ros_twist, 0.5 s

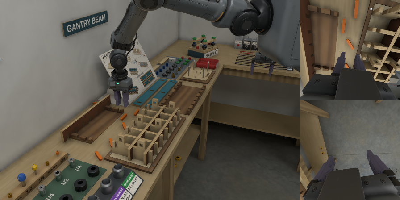R 533 -196 930, 0 0 -100, -43 -90 0, 94. L 213 667 980, 3 -2 -100, -56 -83 0, 28. Base. Camera -873 726 1551, 88 -15 -46, -17 -98 -1

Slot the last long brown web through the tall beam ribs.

right_twist: {linear: {x: 0.000, y: 0.000, z: 0.000}, angular: {x: 0.00, y: 0.00, z: 0.00}}
right_gripper: {position: 0.094}
left_twist: {linear: {x: 0.117, y: 0.174, z: 0.001}, angular: {x: 0.03, y: 0.02, z: 0.00}}
left_gripper: {position: 0.028}
cmd_vel: {linear: {x: 0.000, y: 0.000}, angular: {z: 0.000}}
